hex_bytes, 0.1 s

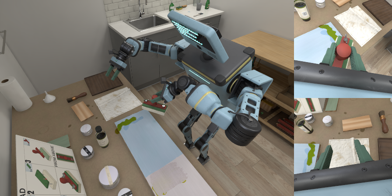R -264 623 891, -55 64 -53, -69 0 72, 54. L 13 640 689, -75 63 21, 28 0 96, 34. Base. Camera 845, -3 68 74, 100 4 0

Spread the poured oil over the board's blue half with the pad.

8008008008008008008128107EF82E82D7FE7DDFFF800800800
